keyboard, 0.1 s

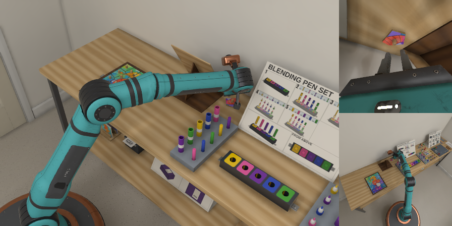R 278 1035 1194, 3 81 58, -99 11 -11, 27. Base. Camera 1092, 0 69 72, 100 1 0

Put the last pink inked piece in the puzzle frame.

> f8
